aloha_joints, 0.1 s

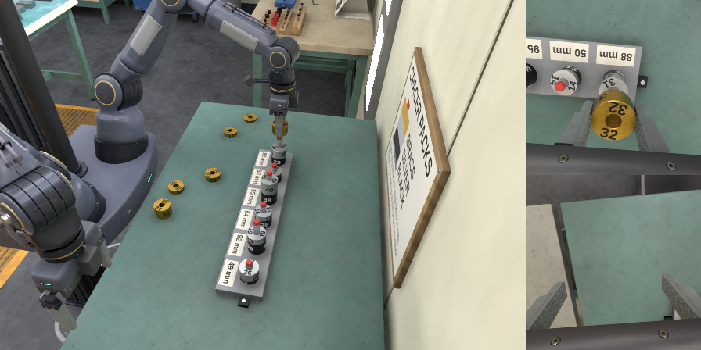R joints 17 -4 -12 103 -19 72 -24, 311 -431 1063, 0 0 -100, 0 100 0, 110. L joints -8 37 -2 76 -19 71 13, 549 197 999, 0 0 -100, 1 100 0, 45. Torso joints 511. Base. Camera 670 -739 1666, -13 73 -67, 98 19 1
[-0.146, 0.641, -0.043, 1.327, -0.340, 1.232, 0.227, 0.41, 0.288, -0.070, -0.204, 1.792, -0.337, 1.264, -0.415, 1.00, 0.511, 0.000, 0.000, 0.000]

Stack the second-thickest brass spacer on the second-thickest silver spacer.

[-0.143, 0.649, -0.044, 1.339, -0.341, 1.211, 0.231, 0.23, 0.288, -0.070, -0.204, 1.793, -0.337, 1.263, -0.415, 1.00, 0.511, 0.000, 0.000, 0.000]
